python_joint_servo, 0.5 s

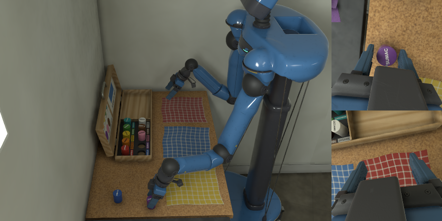R joints 9 -10 143 5 -99 -7, 436 -251 959, 57 0 -82, 0 -100 0, 94. L joints 34 18 95 12 -95 -31, 541 469 868, 38 0 -93, 0 -100 0, 54. Torso joints 651. Base. Camera 513 1513 2154, -3 -80 -60, -100 3 1
right.servo_j([0.155, -0.170, 2.499, 0.091, -1.729, -0.114])
right.gripper.move(0.094)
left.servo_j([0.593, 0.318, 1.665, 0.214, -1.657, -0.544])
left.gripper.move(0.054)
torso.move(0.651)
base.move(0.000, 0.000, 0.000)

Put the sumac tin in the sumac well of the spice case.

left.servo_j([0.591, 0.318, 1.666, 0.214, -1.658, -0.543])
left.gripper.move(0.046)
